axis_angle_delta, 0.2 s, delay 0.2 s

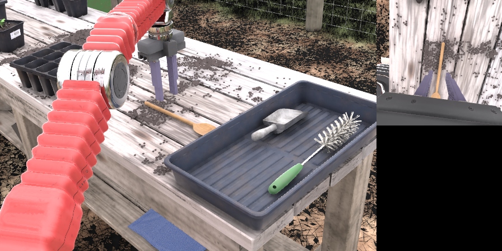R 650 416 975, 0 0 -100, 100 1 0, 41. Camera -56 -490 1543, 56 65 -51, 73 -68 -7

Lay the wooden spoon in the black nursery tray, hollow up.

position: 0.0 0.1 -0.5; rotation: 0.85 -0.32 -0.42 0.2
